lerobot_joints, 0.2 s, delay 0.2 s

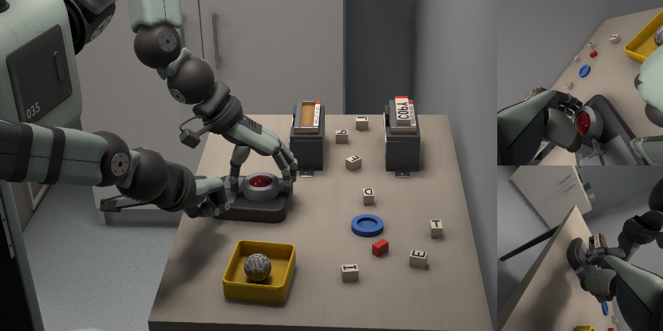R joints 117 44 48 123 13 -4 -105, 430 -56 26, 24 16 -96, 3 99 17, 0, tips 28 66 80, 24 93 102, 5 34 54, -8 32 50. L joints 142 -11 40 117 46 1 43, 466 52 42, 0 0 -100, -94 -33 0, 70, tips 12 2 105, 18 -80 105, 3 -81 105, -11 -81 102. Torso joints 612. Base. Camera 895 -973 716, -35 79 -50, 93 37 -6
{"right_j1.pos": 117.4, "right_j2.pos": 44.3, "right_j3.pos": 48.5, "right_j4.pos": 122.7, "right_j5.pos": 13.3, "right_j6.pos": -4.0, "right_j7.pos": -105.4, "right_grip.pos": 0, "right_thumb_x.pos": 28.0, "right_thumb_y.pos": 65.9, "right_thumb_z.pos": 79.5, "right_index_x.pos": 24.4, "right_index_y.pos": 93.0, "right_index_z.pos": 102.3, "right_middle_x.pos": 4.7, "right_middle_y.pos": 33.8, "right_middle_z.pos": 54.1, "right_ring_x.pos": -8.0, "right_ring_y.pos": 31.6, "right_ring_z.pos": 49.8, "left_j1.pos": 141.5, "left_j2.pos": -10.9, "left_j3.pos": 40.4, "left_j4.pos": 117.0, "left_j5.pos": 45.9, "left_j6.pos": 0.7, "left_j7.pos": 43.4, "left_grip.pos": 87, "left_thumb_x.pos": 12.4, "left_thumb_y.pos": 2.3, "left_thumb_z.pos": 104.5, "left_index_x.pos": 17.9, "left_index_y.pos": -80.4, "left_index_z.pos": 105.3, "left_middle_x.pos": 3.1, "left_middle_y.pos": -81.0, "left_middle_z.pos": 105.5, "left_ring_x.pos": -10.8, "left_ring_y.pos": -80.9, "left_ring_z.pos": 102.2, "t1.pos": 612.3, "forward.pos": 0.0, "left.pos": 0.0, "turn_left.pos": 0.0}

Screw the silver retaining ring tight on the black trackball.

{"right_j1.pos": 117.3, "right_j2.pos": 43.3, "right_j3.pos": 48.3, "right_j4.pos": 122.6, "right_j5.pos": 14.2, "right_j6.pos": -3.2, "right_j7.pos": -105.1, "right_grip.pos": 0, "right_thumb_x.pos": 27.7, "right_thumb_y.pos": 66.1, "right_thumb_z.pos": 79.3, "right_index_x.pos": 25.2, "right_index_y.pos": 87.5, "right_index_z.pos": 104.3, "right_middle_x.pos": 4.7, "right_middle_y.pos": 33.4, "right_middle_z.pos": 54.0, "right_ring_x.pos": -8.0, "right_ring_y.pos": 31.6, "right_ring_z.pos": 49.6, "left_j1.pos": 137.3, "left_j2.pos": -14.4, "left_j3.pos": 44.0, "left_j4.pos": 108.5, "left_j5.pos": 57.8, "left_j6.pos": -11.7, "left_j7.pos": 56.8, "left_grip.pos": 87, "left_thumb_x.pos": 12.7, "left_thumb_y.pos": 2.6, "left_thumb_z.pos": 104.5, "left_index_x.pos": 17.9, "left_index_y.pos": -80.6, "left_index_z.pos": 105.3, "left_middle_x.pos": 3.1, "left_middle_y.pos": -81.5, "left_middle_z.pos": 105.4, "left_ring_x.pos": -10.8, "left_ring_y.pos": -81.1, "left_ring_z.pos": 102.2, "t1.pos": 612.1, "forward.pos": 0.0, "left.pos": 0.0, "turn_left.pos": 0.0}
